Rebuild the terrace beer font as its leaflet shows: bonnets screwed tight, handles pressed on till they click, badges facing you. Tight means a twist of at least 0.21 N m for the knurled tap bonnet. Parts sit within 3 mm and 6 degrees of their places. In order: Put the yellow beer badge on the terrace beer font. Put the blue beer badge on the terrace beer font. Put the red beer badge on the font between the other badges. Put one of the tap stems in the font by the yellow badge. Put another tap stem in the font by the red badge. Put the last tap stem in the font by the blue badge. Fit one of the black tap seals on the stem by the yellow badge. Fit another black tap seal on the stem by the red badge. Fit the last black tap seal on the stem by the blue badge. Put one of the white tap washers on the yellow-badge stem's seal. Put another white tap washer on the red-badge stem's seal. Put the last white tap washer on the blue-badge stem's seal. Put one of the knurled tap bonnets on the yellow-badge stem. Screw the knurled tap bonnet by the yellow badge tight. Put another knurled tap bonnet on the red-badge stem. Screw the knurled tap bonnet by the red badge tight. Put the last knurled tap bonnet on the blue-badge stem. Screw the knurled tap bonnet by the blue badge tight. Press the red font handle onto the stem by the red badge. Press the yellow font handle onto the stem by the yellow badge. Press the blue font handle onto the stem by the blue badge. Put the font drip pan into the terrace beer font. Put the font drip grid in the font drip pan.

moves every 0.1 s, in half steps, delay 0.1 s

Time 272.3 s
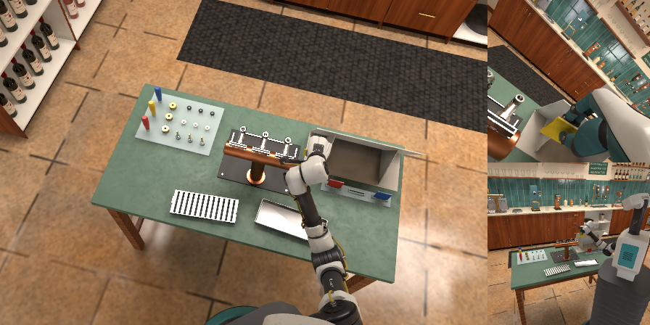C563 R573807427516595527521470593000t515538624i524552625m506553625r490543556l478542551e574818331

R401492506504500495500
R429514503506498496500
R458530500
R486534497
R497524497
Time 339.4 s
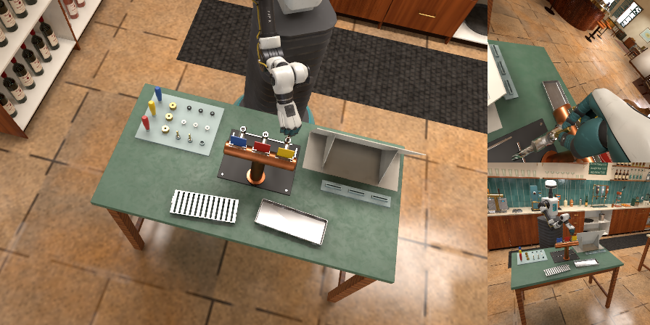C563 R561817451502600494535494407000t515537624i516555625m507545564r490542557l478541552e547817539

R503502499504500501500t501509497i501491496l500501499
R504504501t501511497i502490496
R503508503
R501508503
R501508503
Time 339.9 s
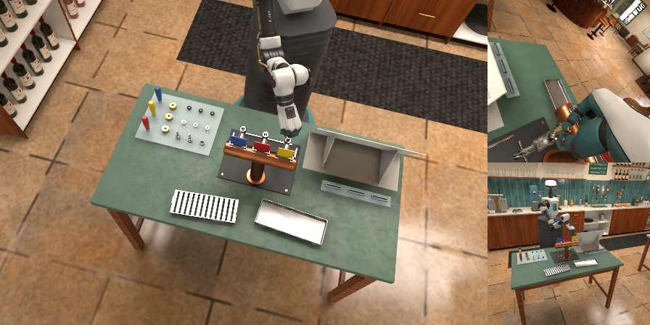C563 R561819450501600496535496407000t515537624i517555625m507545563r490543556l478542551e547817539

R501508503
R501510503
R501508503
R501506503
hold
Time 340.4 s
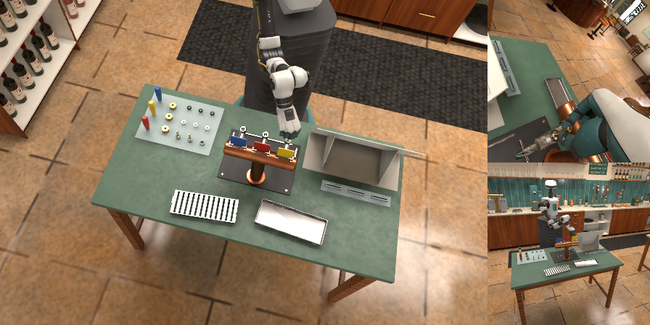C563 R561822450501600496535496407000t515537624i517555625m507545563r490543556l478542551e547818540

hold
hold
Rt501507498i501493498
Rt500502500i500498500
Rt500498500i500501500
Rt500496500i500503500
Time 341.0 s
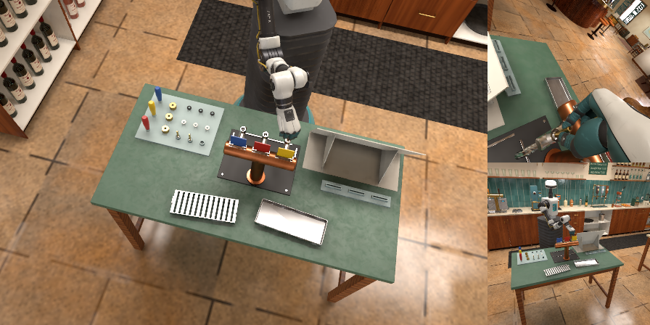C563 R561822450501600496535496407000t515536624i516556626m507545563r490543556l478542551e546818540

Rt500493499i499507499m500500501r500499501l500500501
Rt500493500i499508500m500500504r500498503l500498504
Rt500496500m500499504r500497505l500499503
Ri499503500m500499508r500498506l500499504
R501492503
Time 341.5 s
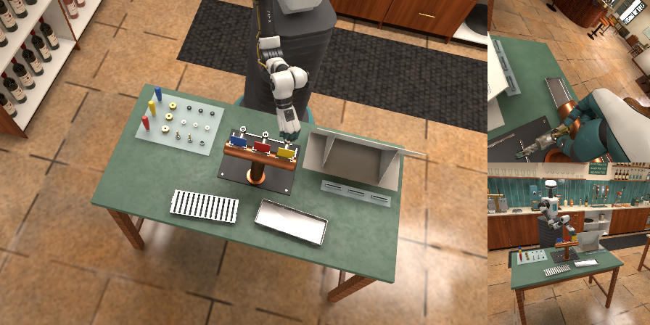C563 R561822450501600496535496407010t515529624i516564625m507544567r490541560l478541554e546818540

R501476503m500501504l501498504
R501456503500502500500m500500502r500500502
R497430503500506500500m499500502r500500502l501499503
R489414501499510502500r500500502
R467406497499514502500m500500502r500500502
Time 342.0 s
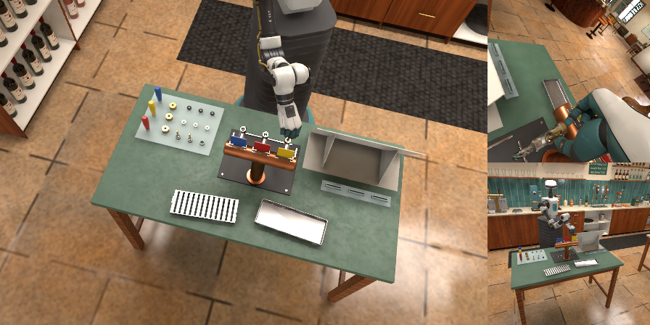C563 R561814450502600496534496406010t515529624i515564625m507544573r490540564l479539558e548815537

R443408493498518499500m500500501l500500501
R417426490498520499500
R400450489497518501500
R393474493497518501500
R389492496497518501500
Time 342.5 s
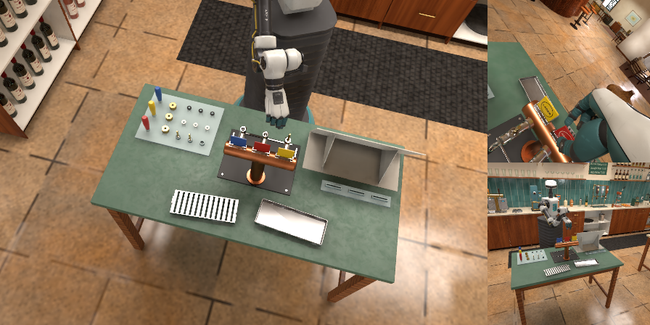C563 R541795447500600494517494402010t515529624i515564625m506543574r490540566l479539560e532805527

R389510502497518501500
R394524508497518501500
R396536513497516501500
R401542517497516501500
R404552522499516502500
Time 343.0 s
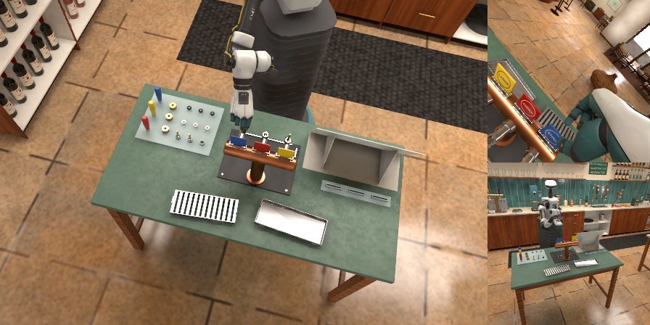C563 R512801448498600493502493400010t515529624i515564625m506543574r490540566l479539560e503807536

R411558526499516502500
R416564530498514499500
R421568534498514499500
R425572540500514500500
R433576542501514498500
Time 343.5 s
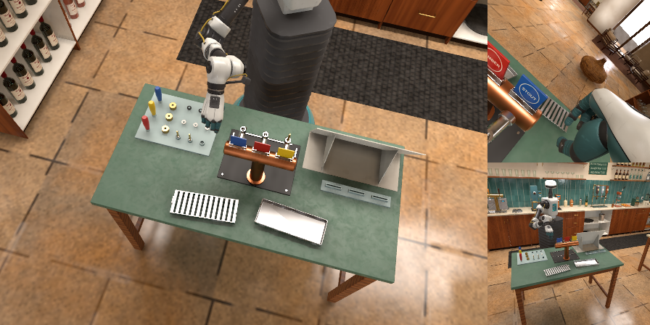C563 R489818455497600492488492401010t515529624i515564625m506543574r490540566l479539560e475802558

R438578544501512498500
R439580547501512498500
R443584548501512498500
R450586548501512498500
R455590550501512498500
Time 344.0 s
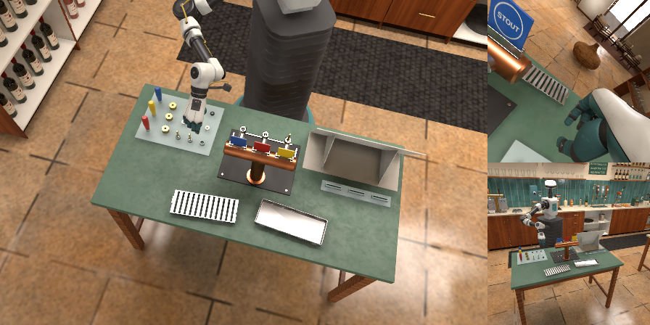C563 R472840467498600493477493403010t515529624i515564625m506543574r490540566l479539560e459785574

R460590548500510500500
R465590545500510500500
R475578536500508500500
R486560523500506500500
R497544509500504500500
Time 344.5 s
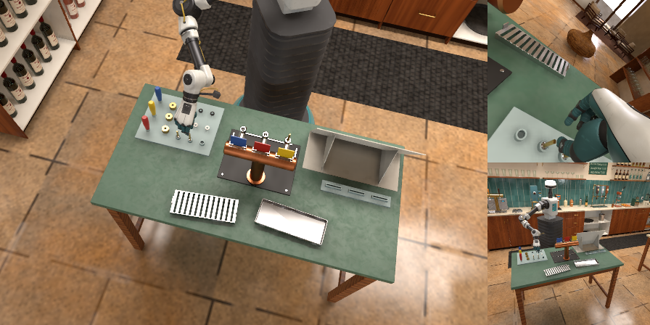C563 R463863477498600494468494405010t515529624i515564625m506543574r490540566l479539560e463796582

R501536503
R502532501
R502526501
R502518501
R502508501
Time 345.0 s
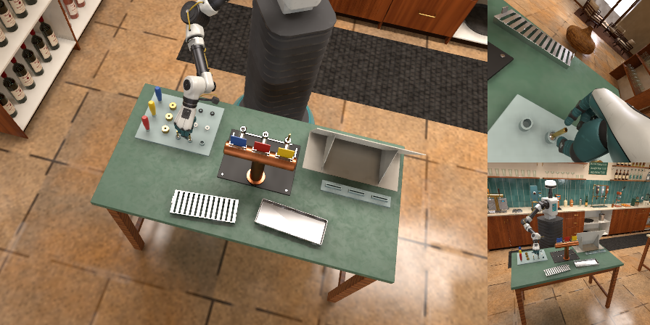C563 R462872478498600494467494406010t515529624i515564625m506543574r490540566l479539560e469806583

hold
hold
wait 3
R504498499
hold
R503496499
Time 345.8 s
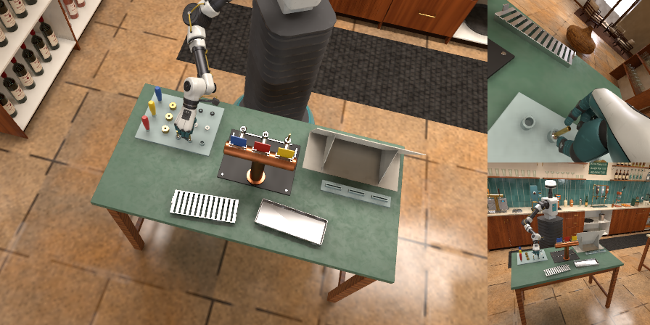C563 R462873478498600494467493406010t515529624i515564625m506543574r490540566l479539560e470807583

hold
hold
R502498501t500504500i500496500
R502500501
R502498501t500504500i500496500
Rt500504500i501496500
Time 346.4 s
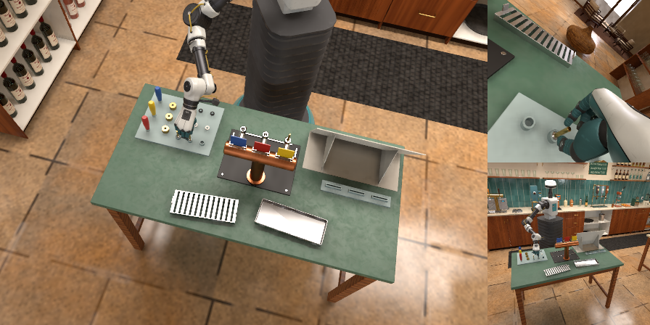C563 R462873478498600494467494406005t515532624i515561625m506543574r490540566l479539560e470807583

Ri501496500
Rt500503500i501496500
Rt500501500i500499500
Rt500505498i500495498m500500499r500500499l500500499
R502496501t501509497i501491497m500500497r500500497l501500497
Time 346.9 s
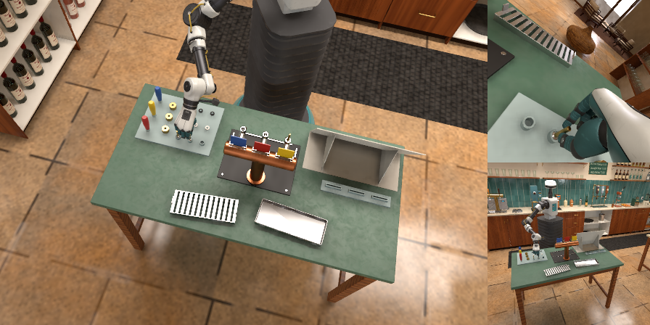C563 R462873478498600494467493406000t515535624i516557625m506543574r490540566l479539560e470807583

Rt501511496i502490496
Rt501510497m500500497r500500497
Rm500500497r500500497l501500497
R504494501m500500497
R504482501m500500497r500500497
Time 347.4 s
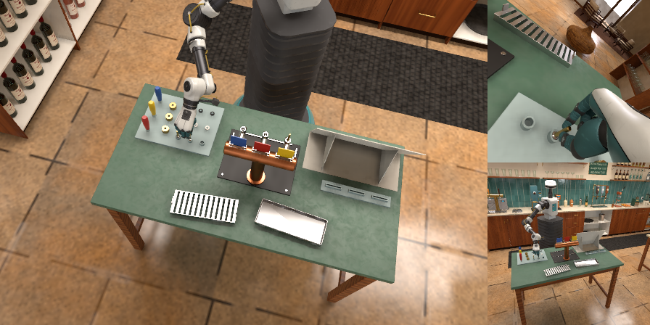C563 R462873478498600494467493406000t515537623i517555624m506544570r491540562l479539556e470807583

R503468499m500500497r500500497l500500498
R503452497
R509438493500498500500t502509497m500500497r499501497l500501498
R521418482502494501500
R533404471502492501500m500500497l500501499
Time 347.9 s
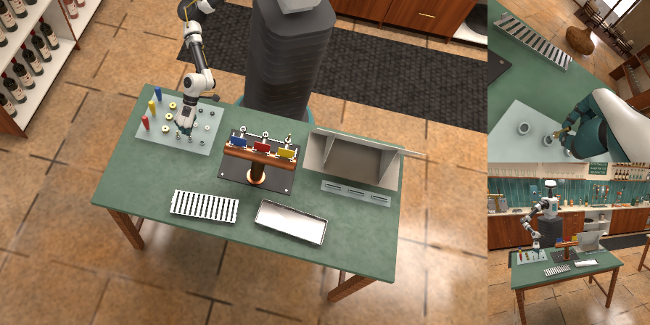C563 R463862477498600494468493405000t515537623i517555624m506544566r490540558l479540553e462794581

R546400465502490501500
R553404463504490499500
R560406461504490499500t503509497m500501499r500502499l500501499
R564410463502492501500
R571414465502490501500
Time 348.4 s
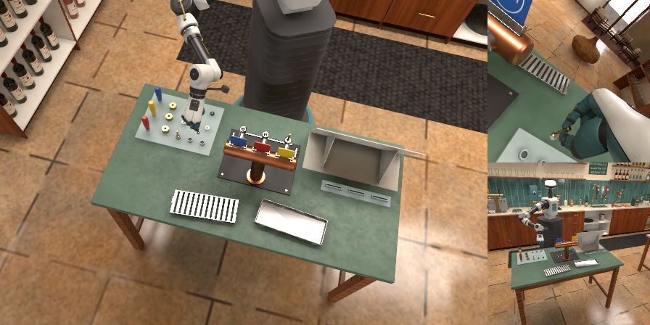C563 R476838467498600496476496403000t515537623i517555624m506544563r490542557l478541551e462790571

R577418467502490501500
R583424469502490501500
R586428471500490500500
R593432475500490500500
R596438480497490501500
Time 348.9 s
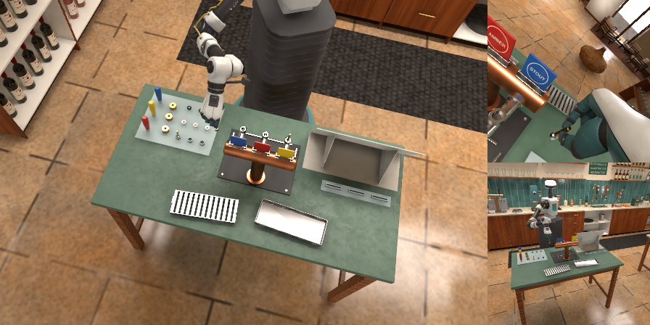C563 R496818459499600496485496401000t515537623i517555624m506545563r490542556l478541551e486809552

R601444484498490499500
R601452488498490499500
R606462494498490499500
R609474497498490499500
R603496502498490499500
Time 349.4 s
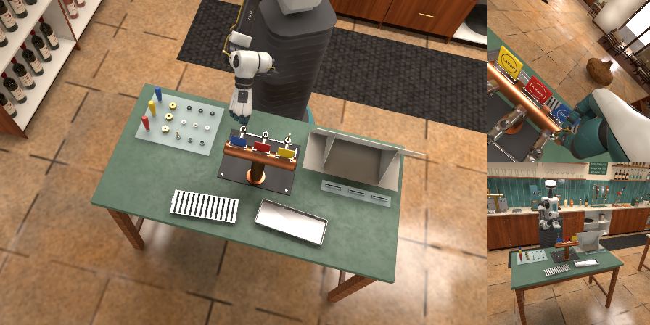C563 R523806455500600494494494400000t515537623i517555624m506545563r490542556l478541551e520815538

R592518504498490499500
R559534506500492500500
R528542505
R507538505500498500500
R501528503
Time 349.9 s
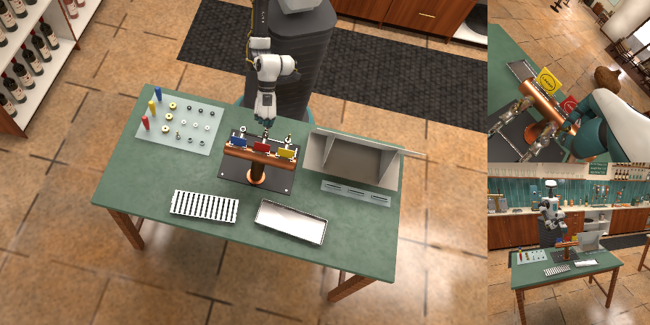C563 R540814456500600494501494400000t516537623i517555624m506545563r490542556l478541551e534820542

R501512503
hold
hold
hold
hold
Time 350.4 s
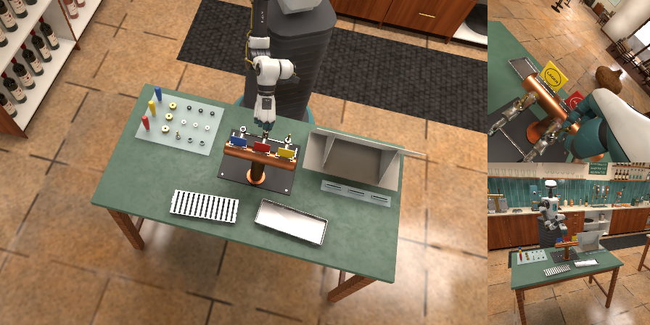C563 R540817456500600494501494400000t516537623i517555624m506545563r490542556l478541551e534821543

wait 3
R501496504
Rt503510497i500492497r500501499
R501496503
hold
hold
